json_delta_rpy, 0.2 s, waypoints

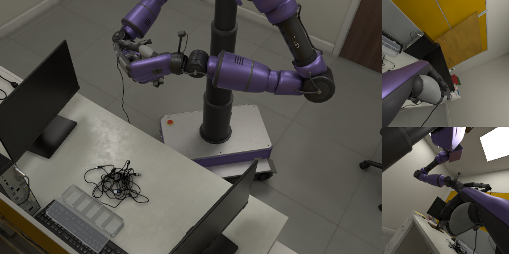R 366 128 903, -32 80 -52, -15 49 86, 1, tips 26 67 217, 41 94 220, 11 94 218, -18 74 98, -39 73 89. L 509 213 1212, 53 -85 0, -82 -51 26, 0, tips 26 -74 218, 31 -95 220, 11 -79 110, -18 -75 98, -39 -74 89. Camera 471 1529 2286, -12 -62 -78, -98 17 2

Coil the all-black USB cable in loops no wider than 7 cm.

{"right": {"position": {"x": -0.2, "y": 0.0, "z": -0.4}, "rotation": {"roll": 0.1, "pitch": -0.3, "yaw": 0.0}, "grip": 0.00, "thumb": {"thumb_x": 2.2, "thumb_y": 26.0, "thumb_z": -9.5}, "index": {"index_x": -2.6, "index_y": -13.5, "index_z": -5.1}, "middle": {"middle_x": -0.8, "middle_y": -10.3, "middle_z": -4.9}, "ring": {"ring_x": -0.4, "ring_y": 0.5, "ring_z": -0.2}, "little": {"little_x": 1.1, "little_y": -0.6, "little_z": -0.1}}, "left": {"position": {"x": 0.3, "y": 0.1, "z": 0.4}, "rotation": {"roll": 0.0, "pitch": -0.1, "yaw": 0.0}, "thumb": {"thumb_x": 2.5, "thumb_y": -30.1, "thumb_z": -11.8}, "index": {"index_x": 3.0, "index_y": 28.0, "index_z": -11.7}, "middle": {"middle_x": 0.0, "middle_y": 0.4, "middle_z": 0.3}, "ring": {"ring_x": -0.4, "ring_y": -0.5, "ring_z": -0.3}, "little": {"little_x": 1.6, "little_y": 0.8, "little_z": 0.5}}}
